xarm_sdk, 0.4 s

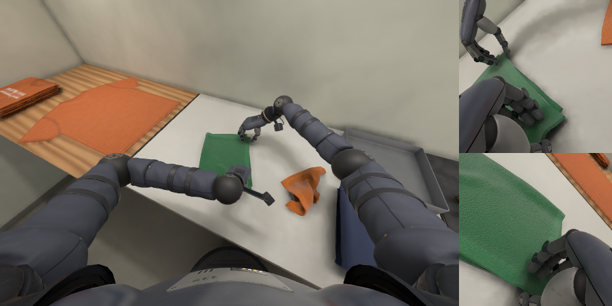R 635 -91 29, 0 6 -100, 11 99 6, 26, tips 15 26 125, 21 67 125, 4 67 126, -13 68 122, -28 70 109. L 395 -51 28, 6 -2 -100, -94 34 -6, 27, tips 15 -26 125, 21 -68 125, 4 -68 126, -13 -68 122, -27 -70 109. Base. Head 0 52. Camera 126 0 567, 62 0 -78, 0 -100 0
right.set_servo_cartesian([635.1, -90.9, 29.1, 176.5, -0.1, 173.8])
right.set_gripper_position(232)
right.move_thumb(15.1, 26.1, 124.8)
right.move_index(21.3, 67.2, 125.5)
right.move_middle(3.9, 67.4, 125.5)
right.move_ring(-12.6, 67.9, 121.6)
right.move_little(-27.6, 70.0, 109.4)
left.set_servo_cartesian([394.9, -50.9, 28.2, -176.4, -0.2, -110.1])
left.set_gripper_position(237)
left.move_thumb(15.1, -25.8, 124.6)
left.move_index(21.2, -67.5, 125.5)
left.move_middle(4.1, -67.7, 125.6)
left.move_ring(-12.7, -68.3, 122.0)
left.move_little(-27.4, -70.5, 109.2)
base.move(0.0, 0.0, 0.0)
head.move(0.0, 51.6)

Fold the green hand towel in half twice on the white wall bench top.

right.set_servo_cartesian([634.0, -97.0, 33.1, 176.6, -0.1, 173.8])
right.set_gripper_position(335)
right.move_thumb(15.0, 18.3, 124.8)
right.move_index(21.3, 75.2, 125.5)
right.move_middle(3.9, 75.5, 125.5)
right.move_ring(-12.6, 75.8, 121.6)
right.move_little(-27.6, 78.2, 109.5)
left.set_servo_cartesian([389.2, -49.1, 32.2, -176.4, -0.1, -110.1])
left.set_gripper_position(345)
left.move_thumb(15.0, -17.6, 124.7)
left.move_index(21.2, -75.1, 125.5)
left.move_middle(4.1, -75.2, 125.6)
left.move_ring(-12.7, -75.7, 122.0)
left.move_little(-27.6, -77.9, 109.3)
